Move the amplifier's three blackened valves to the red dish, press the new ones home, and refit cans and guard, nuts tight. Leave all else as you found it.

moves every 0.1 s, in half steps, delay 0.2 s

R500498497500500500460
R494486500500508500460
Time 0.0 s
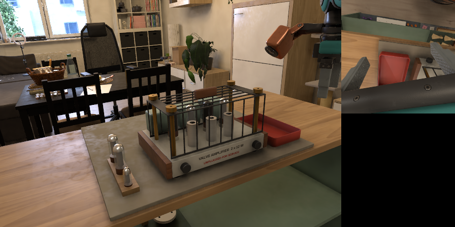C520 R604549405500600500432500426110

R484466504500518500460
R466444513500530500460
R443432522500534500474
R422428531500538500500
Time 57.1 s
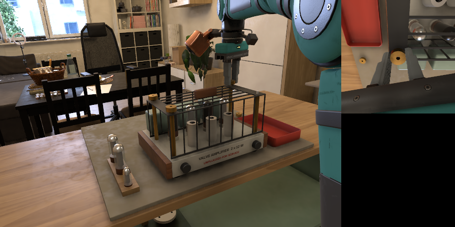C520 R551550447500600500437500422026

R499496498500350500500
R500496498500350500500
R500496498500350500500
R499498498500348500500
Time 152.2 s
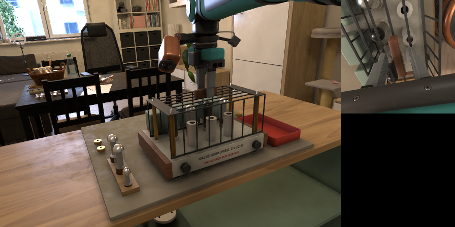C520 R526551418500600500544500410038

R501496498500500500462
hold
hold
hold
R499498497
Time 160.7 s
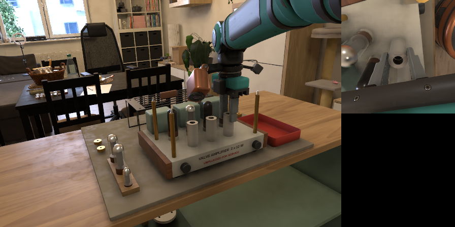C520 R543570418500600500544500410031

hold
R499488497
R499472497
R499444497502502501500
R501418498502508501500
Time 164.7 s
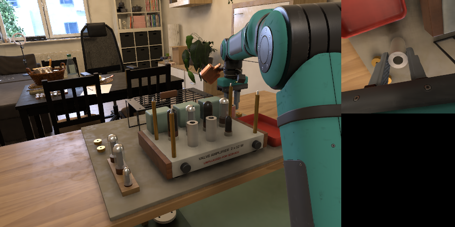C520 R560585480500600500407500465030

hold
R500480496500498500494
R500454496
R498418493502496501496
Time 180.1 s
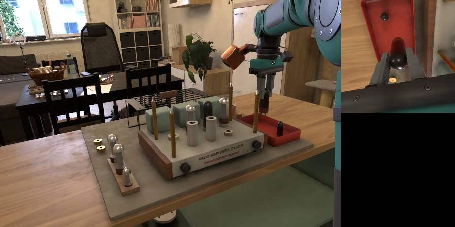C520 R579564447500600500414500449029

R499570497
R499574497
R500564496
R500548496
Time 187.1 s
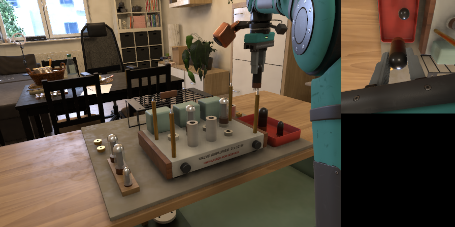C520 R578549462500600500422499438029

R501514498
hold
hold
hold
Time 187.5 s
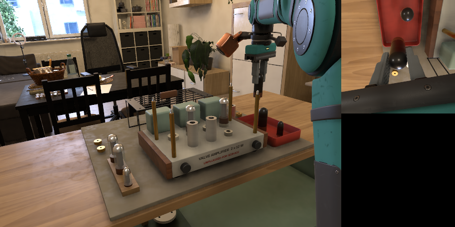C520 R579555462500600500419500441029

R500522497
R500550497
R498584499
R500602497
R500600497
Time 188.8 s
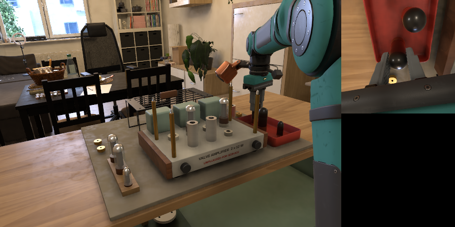C520 R578581463500600500419500441029

R500498497
hold
hold
R500498497500500500513
hold
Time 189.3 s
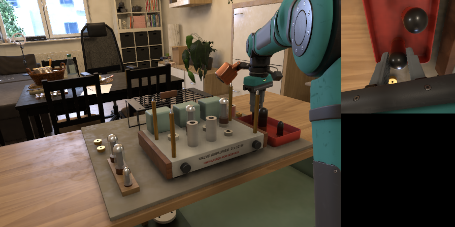C520 R578581463500600500419500441029

hold
hold
R500482497
R500458497
R498424496501498498500
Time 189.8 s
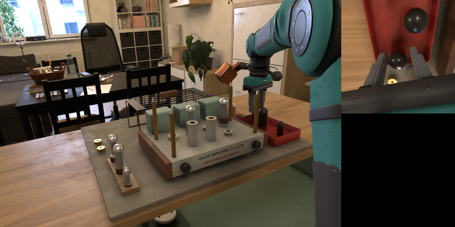C520 R578581463500600500419500441042

R496392495500494500500
R484372491500490500500
R469366482500488500500
R443374472500488500500
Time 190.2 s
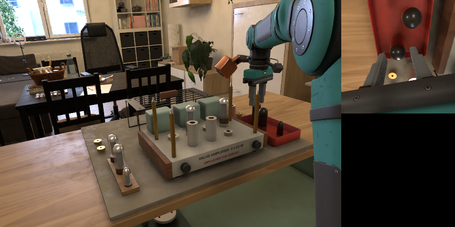C520 R578570463500600500420500440042

R421388461500488500500
R402410453500488500500
R388430447500488500500
R378448441500488500500
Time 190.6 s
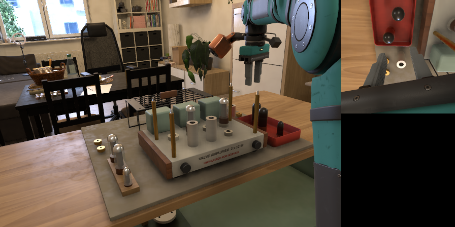C520 R569551459500600500424500435042

R374464440501488501500
R371476439501488501500
R369486437500488503500
R367492437499488501500
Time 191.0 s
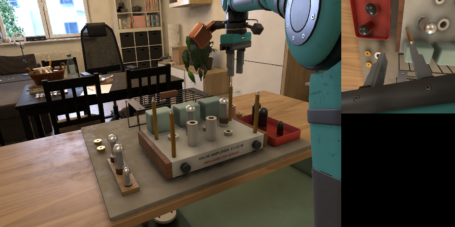C520 R550543450501600500429501430042

R368496438499488501500
R368498437500486500500
R369498438500488500500
R368498437501488502500
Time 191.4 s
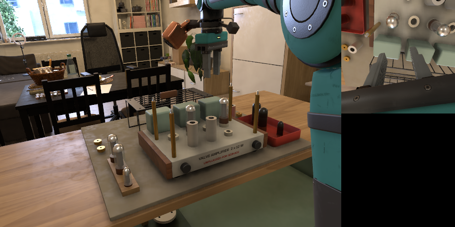C520 R529542441501600500434500425042

R369498438500488503500
R368500437500486503500
R368500438500488503500
R367502437500488500500
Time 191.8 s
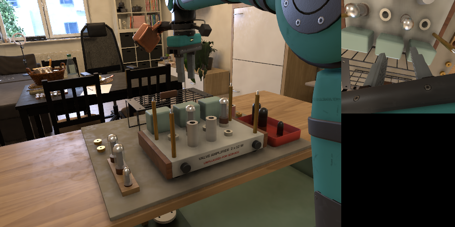C520 R508542431501600500439501421042

R368506437500488500500
R369514438498488501500
R369522439499488503500
R375536441499488503500
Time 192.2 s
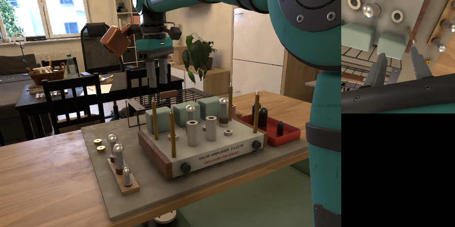C520 R487543422501600500445501417042

R381554443501486502500
R396574451500486500500
R414592460498488501500
R439598472498488501500
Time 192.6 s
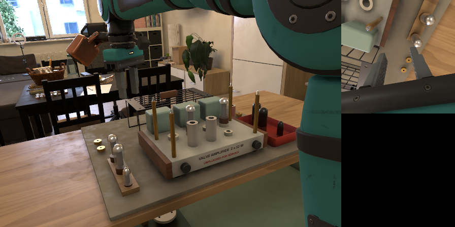C520 R467549413501600500451501413042

R463592481499488503500
R483568489501490502500
R495538494
R498516496
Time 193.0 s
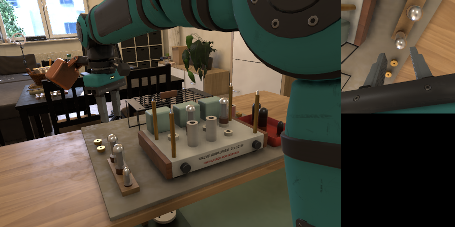C520 R458565408501600500457500410042

R499502498
hold
hold
R502520499
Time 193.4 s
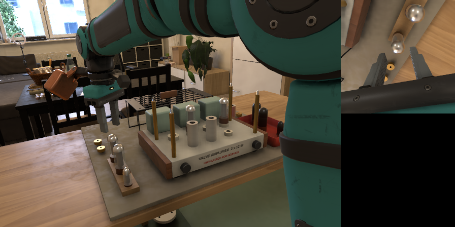C520 R457568408500600500459500409042

R500542500
R500560500
R499562498
R501550497
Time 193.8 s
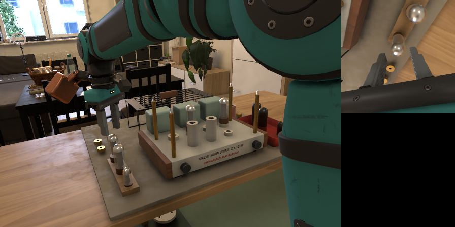C520 R457573408500600500459500409042

R501538497
R501522497
hold
hold
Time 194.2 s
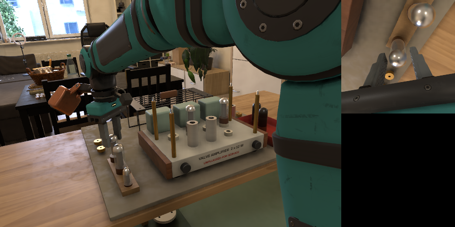C520 R457581408500600500459500409042

hold
hold
R501498497500498500492
hold
R501498497500500500492
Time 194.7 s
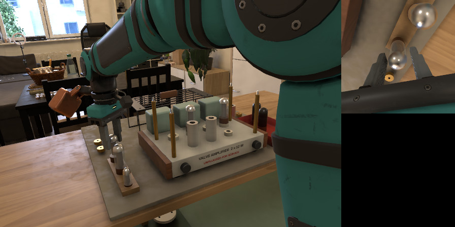C520 R457581408500600500459500409034

hold
R499498498500500500492
hold
R500490500500500500492
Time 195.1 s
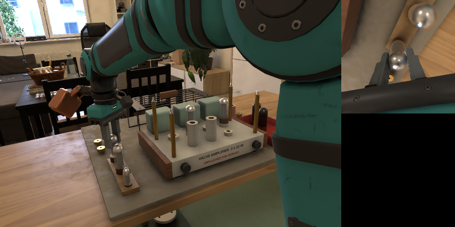C520 R457581408500600500459500409029

R502474499
R502450499
R504426498
R508402499
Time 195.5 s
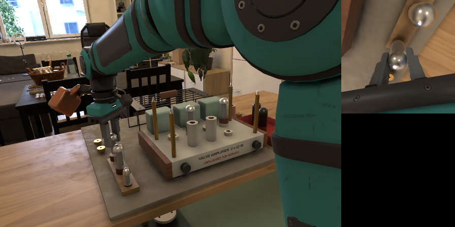C520 R457579408500600500459500409029

R515380500
R527368501
R539364504
R552368507
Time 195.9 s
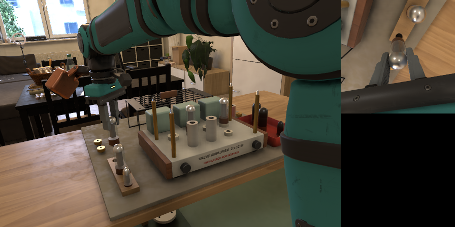C520 R459562409500600500459500409029

R566376510
R580384512
R593394513500500500500
R603404515
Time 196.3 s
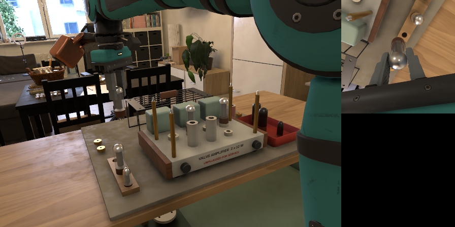C520 R468542410500600500459500409029

R613418517
R620446519
R622488518
R607532514
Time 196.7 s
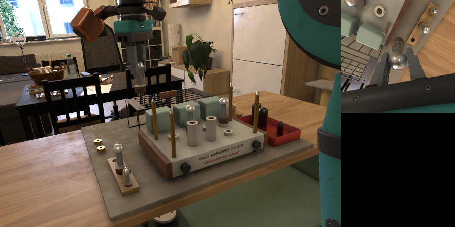C520 R485529413499600500459500409029

R579574511
R548594505
R525592502
R513568499
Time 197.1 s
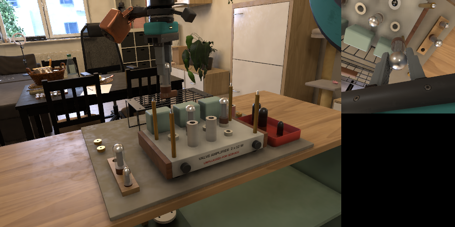C520 R500537416500600500459500409029

R505538498
hold
hold
hold
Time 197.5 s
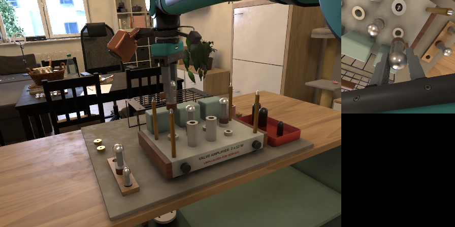C520 R501546416500600500459500409029

hold
R498520496
R498542496
R498564496
R501572497
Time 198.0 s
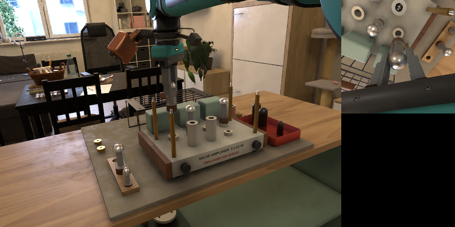C520 R501549416500600500459500409029

R501566497
R501552497
R501538497
R501526497
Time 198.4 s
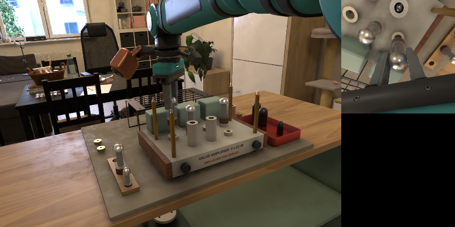C520 R501560416500600500459500409029

R501520497
R499514498
R498512496
R498510496
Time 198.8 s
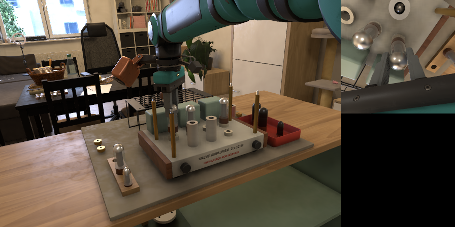C520 R501564416500600500459500409029

hold
hold
R501504497
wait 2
R499508498
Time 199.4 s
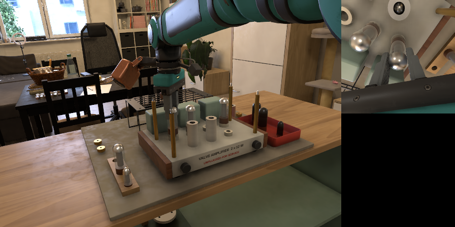C520 R501565416500600500459500409029

R499514498
R499520498
R499522498
hold
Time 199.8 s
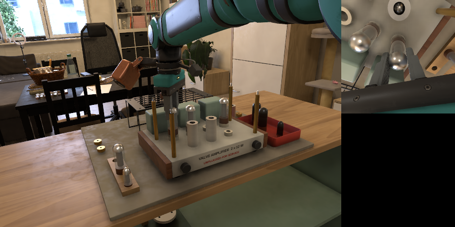C520 R501566416500600500459500409029

hold
R501506497
R501500497
R501496497
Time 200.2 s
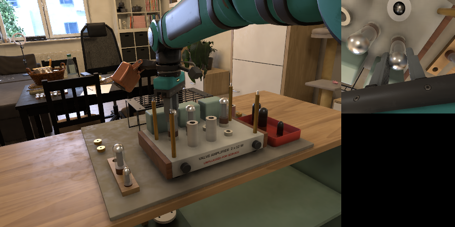C520 R501567416500600500459500409029

R501494497
hold
hold
R499494498500500500513
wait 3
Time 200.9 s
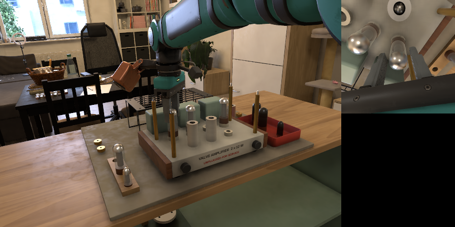C520 R501566416500600500459500409042

R501492497
R501468497
R500438496
R495402494
R485380485
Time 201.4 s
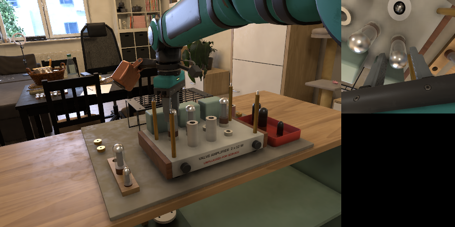C520 R501564416500600500459500409042

R455390468
R426418448
R402468432
R389510425
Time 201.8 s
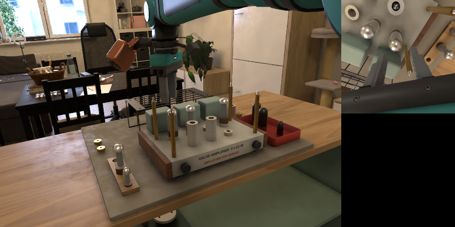C520 R497548414500600500459500409042

R386544422
R388564423
R395580429
R410590438
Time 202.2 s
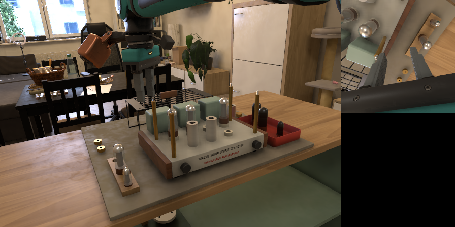C520 R480549403501600500459500409042

R433588454
R457580469
R479554483
hold
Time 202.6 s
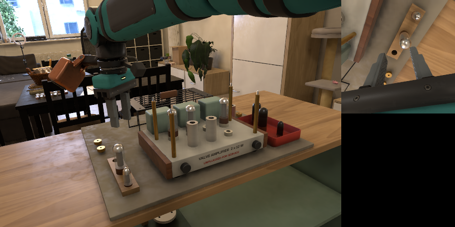C520 R466563394501600500459500409042

hold
hold
hold
hold
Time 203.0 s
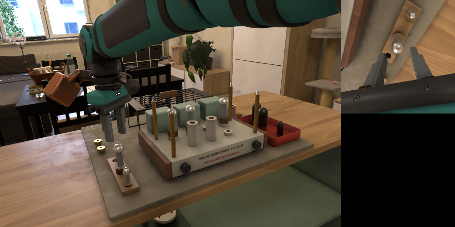C520 R465568392500600500459500409042

hold
R501522497
R502544499
R500560500
R500560500
R499552498
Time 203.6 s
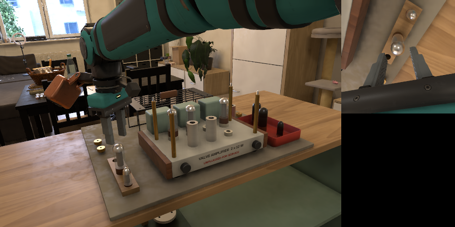C520 R465572392500600500459500409042

R501540497
hold
R501510497
hold
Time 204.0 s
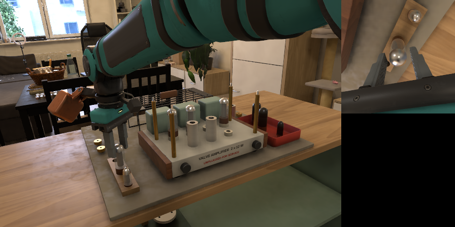C520 R465580393500600500459500409042

hold
hold
R502498499500500500492
hold
hold
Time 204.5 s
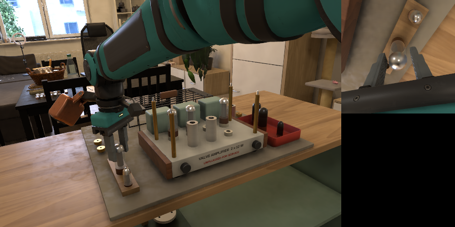C520 R465581392500600500459500409042

R501496497500500500492
hold
R501496497500500500492
hold
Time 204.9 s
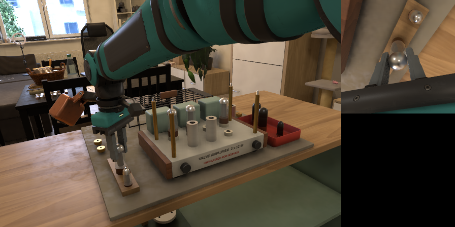C520 R465581393500600500459500409029

R499498498500500500492
R499496498
R499482498
R502464499
R504438500
R510416502
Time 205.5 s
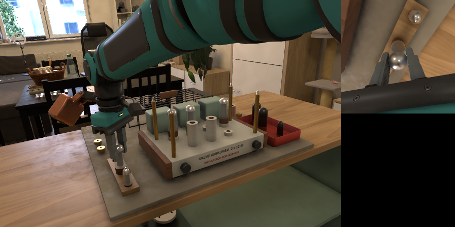C520 R464580393500600500459500409029

R522394510
R538382520
R558382531
R573388540
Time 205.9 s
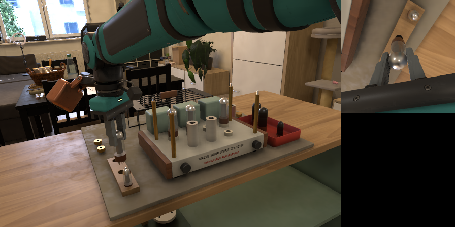C520 R466567393500600500459500409029

R587400547502500499500
R596412553
R605424558
R610432561
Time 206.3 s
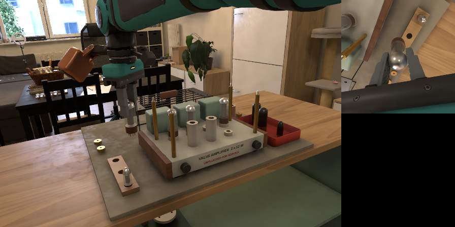C520 R478550400500600500459500409029

R615440563
R616446565
R619454566
R619462566
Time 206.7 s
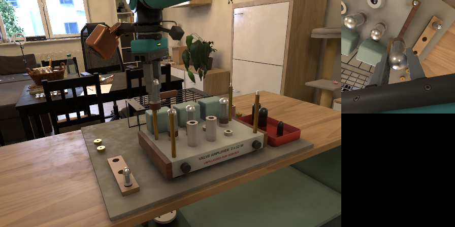C520 R495540410499600500459500409029

R621474567
R620490565
R609520559
R592548551
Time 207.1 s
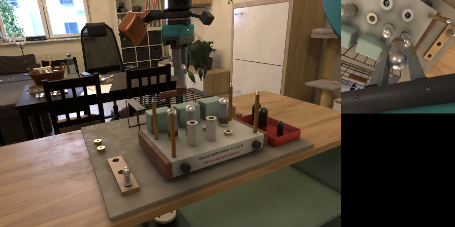C520 R514534421499600500459500409029

R563566533
R537568519
R518548507
hold
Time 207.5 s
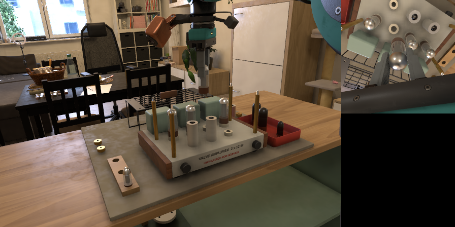C520 R528541429500600500459500409029

hold
hold
hold
R498520496
